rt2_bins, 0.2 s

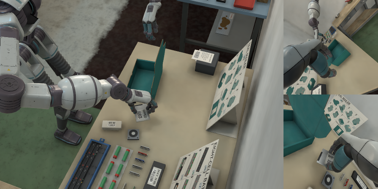R 709 -269 935, 1 -1 -100, 87 50 0, 47, tips 20 24 153, 30 89 154, 6 93 154. L 610 188 1011, 28 -15 -95, 3 99 -14, 57, tips 21 -19 154, 29 -96 155, 6 -96 155. Base. Camera 1093 -1195 2352, -23 57 -79, 94 34 -3

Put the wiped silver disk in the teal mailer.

0 108 136 137 128 127 161 187 128 128 128 128 128 128 128 128 128 128 128 128 128 128 128 133 128 128 128 128 128 128 128 128 128 128 128 128
